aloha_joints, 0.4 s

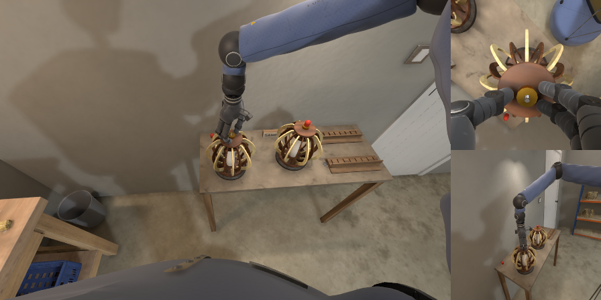R joints 106 13 -116 108 -65 8 39, 672 55 261, 0 0 -100, -81 59 0, 36, tips 0 -30 176, 15 29 178, -15 28 178. Torso joints 858. Base. Head 8 53. Camera 132 7 865, 60 8 -80, 14 -99 0
[1.843, 0.231, -2.018, 1.879, -1.132, 0.137, 0.683, 0.24, 0.000, -0.030, 0.176, 0.015, 0.029, 0.178, -0.015, 0.028, 0.178, 0.858, 0.000, 0.000, 0.000, 0.136, 0.921]

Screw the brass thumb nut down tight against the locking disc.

[1.898, 0.200, -2.093, 1.881, -1.049, 0.171, -0.101, 0.24, 0.000, -0.030, 0.176, 0.015, 0.028, 0.178, -0.015, 0.027, 0.178, 0.858, 0.000, 0.000, 0.000, 0.137, 0.921]
